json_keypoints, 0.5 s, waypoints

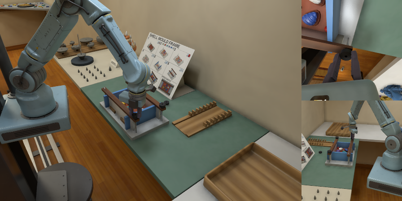R 465 -279 125, 0 1 -100, 67 -75 0, 27. Base. Camera 265 -961 657, 29 78 -55, 94 -35 0
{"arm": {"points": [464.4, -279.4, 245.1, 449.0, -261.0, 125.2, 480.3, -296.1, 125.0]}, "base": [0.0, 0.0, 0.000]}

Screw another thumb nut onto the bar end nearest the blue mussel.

{"arm": {"points": [449.7, -282.9, 242.0, 453.8, -271.6, 122.1, 446.2, -290.1, 121.8]}, "base": [0.0, 0.1, 0.000]}
